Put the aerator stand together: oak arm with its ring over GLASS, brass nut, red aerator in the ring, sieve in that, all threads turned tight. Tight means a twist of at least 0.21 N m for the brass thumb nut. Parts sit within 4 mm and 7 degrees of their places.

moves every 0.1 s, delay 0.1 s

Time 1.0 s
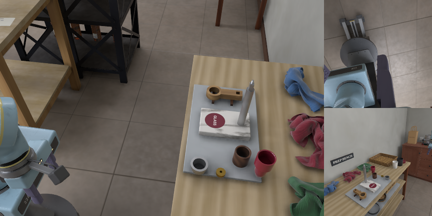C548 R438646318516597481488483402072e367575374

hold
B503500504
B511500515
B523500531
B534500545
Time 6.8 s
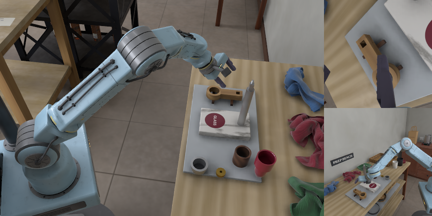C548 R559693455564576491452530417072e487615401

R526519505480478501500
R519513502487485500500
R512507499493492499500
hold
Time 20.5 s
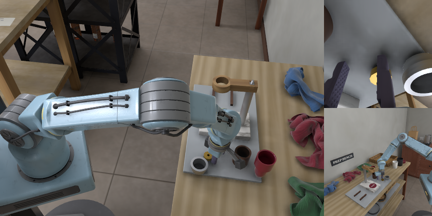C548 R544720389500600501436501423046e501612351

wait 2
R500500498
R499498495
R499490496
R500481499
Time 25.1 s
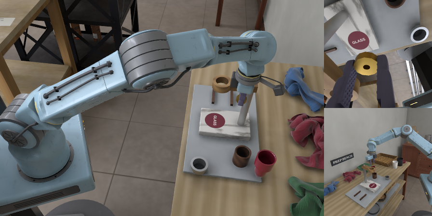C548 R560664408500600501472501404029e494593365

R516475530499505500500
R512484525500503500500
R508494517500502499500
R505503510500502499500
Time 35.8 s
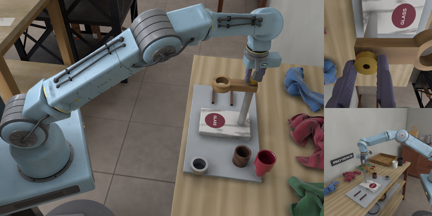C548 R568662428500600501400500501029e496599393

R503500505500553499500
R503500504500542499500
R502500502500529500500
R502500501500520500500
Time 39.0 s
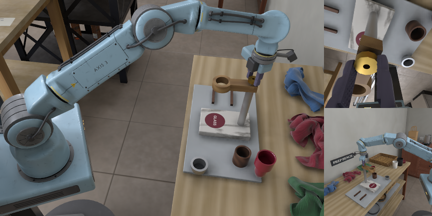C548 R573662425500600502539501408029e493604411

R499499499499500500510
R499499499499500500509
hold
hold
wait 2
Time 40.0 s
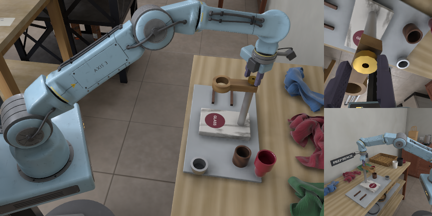C548 R574662425501600501552501415038e493604411

R506500505500450501500
R504500507500448501500
R503501508500447500500
R501500508500447500500
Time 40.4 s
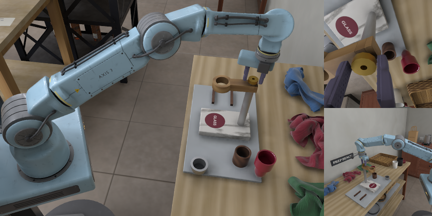C548 R576662427501600501597500475038e497608407

R499500509500448501500
R498501509500448501500
R496500507500447500500
R494499506500446500500
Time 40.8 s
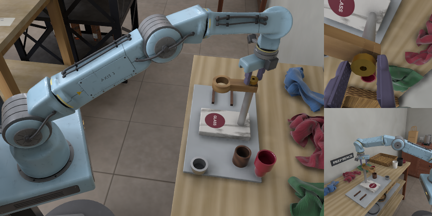C548 R576662431500600501585499552038e498610407

R493500505500445500500
R492500504500446500500
R491499502500446500500
R491499500500446500500
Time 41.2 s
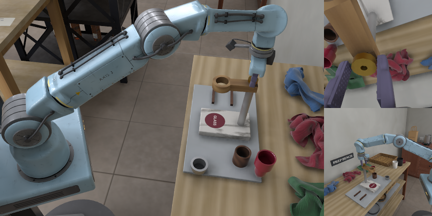C548 R572662433501600502518498598038e496605405

R492500498499445500500
R492500497499444500500
R493500495500446501500
R494500494500446501500e500494482
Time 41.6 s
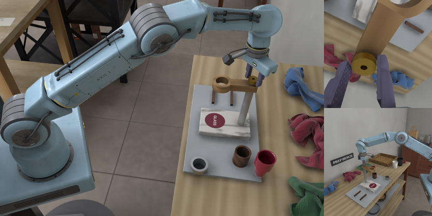C548 R569662432501600501439500579038e495600401

R495500493500448500500
R497500492500449500500
R499500492500448500500
R501500492500448500500
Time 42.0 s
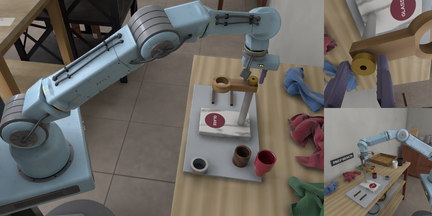C548 R567662428501600501401501511038e495598394

R502500492500450500500
R503500492500450501500
R504500493500452501500
R505500495500457500500
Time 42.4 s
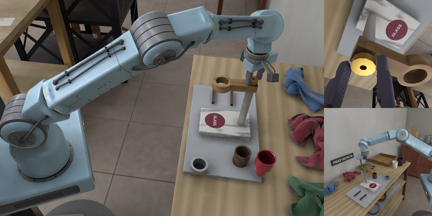C548 R568662425500600501421501439038e496598389

R505500497500462500500
R504501499500472500500
R503501501500485500481
R502499502500495500500
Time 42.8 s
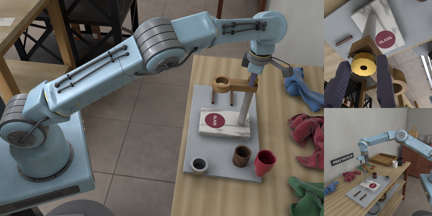C548 R570662424501600501460501408038e498601387

hold
R500500499500500500500
hold
hold
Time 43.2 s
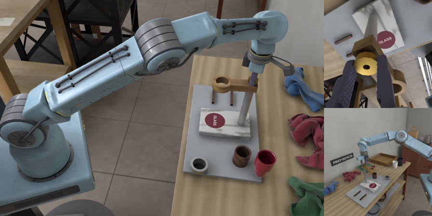C548 R570662424501600501462501407029e498602387

R498500500500517500500
R496500502500534500500
R495500503500544500500
R495500504500547500500e493492511
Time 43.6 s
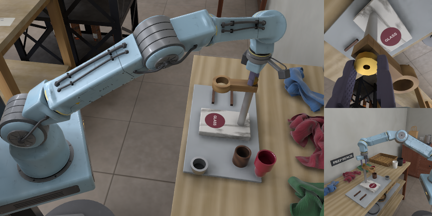C548 R569662425501600501434501425029e498601388

R496500505500549500500
R497500506500551500500
R498500506500552499500
R500500506500551499500
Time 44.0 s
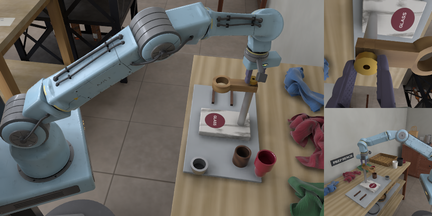C548 R568662428500600501400500491029e495598393

R501500505500542500500
R501499503500529500500
R501500502500520499500
R501500502500518499500
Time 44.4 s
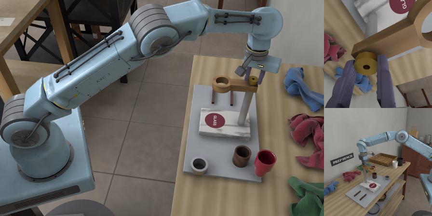C548 R569662430500600501410500544029e495599397

R501499501500517500500
R501499501500517500500
R502499502500526500500
R504500503500540500500
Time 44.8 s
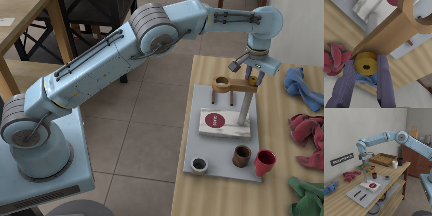C548 R569662430500600502426499567029e494599399

R505500503500551499500
R506500502500554499500
R506500500500553500500
R507500499500554500500
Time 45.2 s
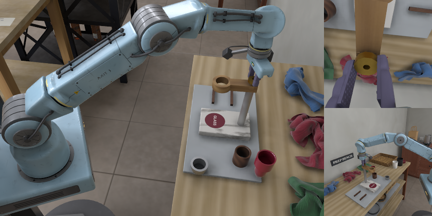C548 R572662432501600502493498600029e495602404

R505500498499545500500
R504500498500531500500
R502500498500521500500
R502500498499518500500
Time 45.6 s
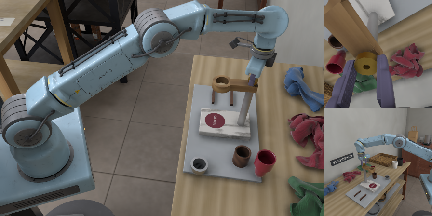C548 R574662431501600502550498587029e496606407

R502500498500518500500
R502500498500518500500
R502500497499526500500
R503500495500540500500
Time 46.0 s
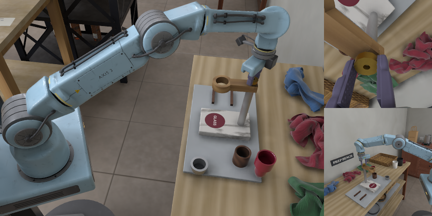C548 R574662431500600502573499569029e496607407

R503500494500549500500
R502500493499553500500
R500500493500553499500
R499500493500554499500
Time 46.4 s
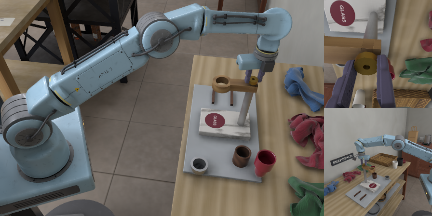C548 R576663428500600502600500500029e496609409

R497500493499553500500
R496500493499553500500
R495500495499550500500
R495499496499544500500
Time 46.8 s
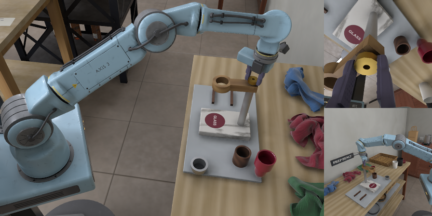C548 R574663425500600502570501428029e494607412

R496499497499531500500
R498499498499515500500
R499499499e499497498
hold
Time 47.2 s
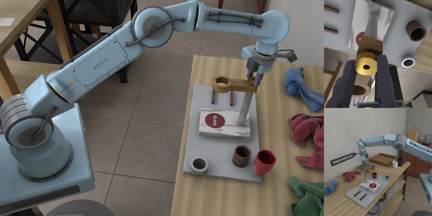C548 R573663425500600502538501408029e493606414

hold
hold
R500499499499499500510
R500499499499499500509
hold
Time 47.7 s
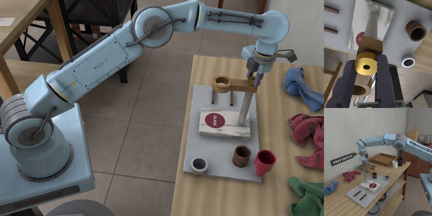C548 R573663425500600502538501408029e493605413

R499501500500500500500
R501501501500490500500
R505500501500471500500
R508501502500457500500
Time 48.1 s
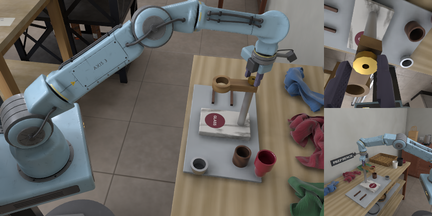C548 R573662425501600501544501410038e493605413

R507501504500450500500
R504500507500448501500
R502499508500447501500
R502500508500447500500
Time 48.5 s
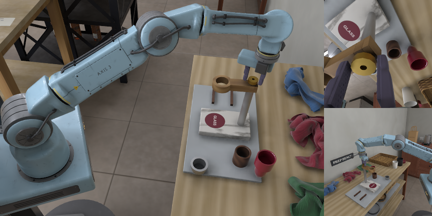C548 R576662426501600501592500461038e496608409

R500500509500448500500
R498500508500448500500
R496500507500447500500
R494500506500445501500
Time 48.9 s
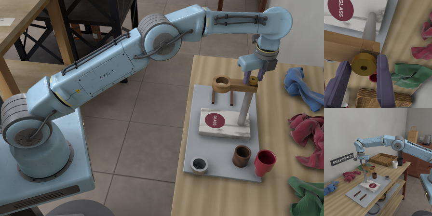C548 R576663430501600501592499539038e497609408

R493501506499446501500
R493500505500445500500
R491499503500445500500
R491500500500446500500
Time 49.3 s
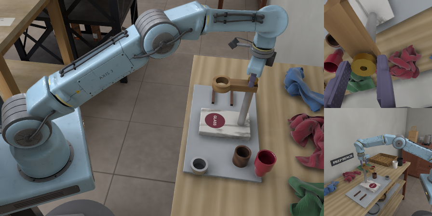C548 R573663432501600501532499595038e496606407

R492500499500446500500
R492500497500445500500
R492499495500446500500
R493500494500446500500
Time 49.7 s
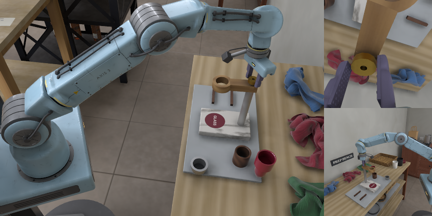C548 R570663432501600501452499588038e494600402

R496499493500447500500
R497500492499447501500
R498500492500448500500
R500500492500450500500
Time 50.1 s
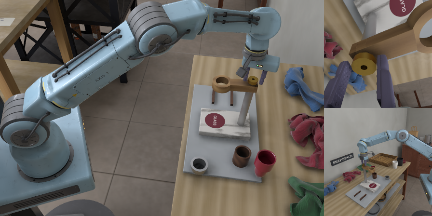C548 R567662429500600501403500524038e494597396

R502499491500450500500
R503501493500451500500
R504501493500452500500
R504500495500456500500
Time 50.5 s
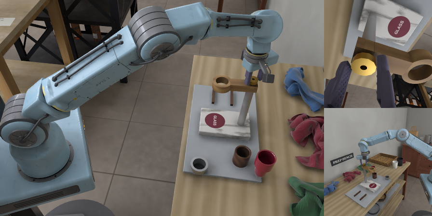C548 R568662425501600501414501449038e495597391

R505500496500460501500
R505500498500470500500
R504500501500483500500
R502500502500493500481
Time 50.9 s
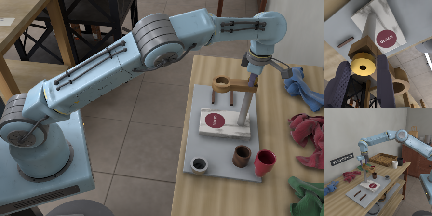C548 R570662424501600501456501410038e497600388

hold
hold
hold
hold
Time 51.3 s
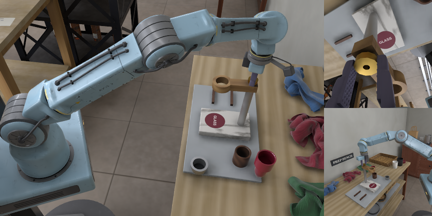C548 R570662424501600501462502407029e498601389

hold
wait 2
R498500500500517500500
R496500502500534500500e497497501
R495500503500543500500
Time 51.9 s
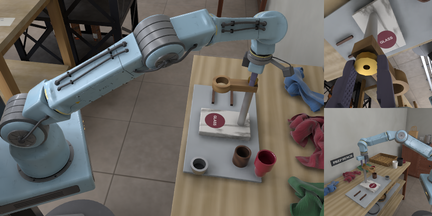C548 R570662425501600501453502412029e497600389

R496500504500548500500
R496500505500550500500
R498500505500550500500
R499500506500551500500
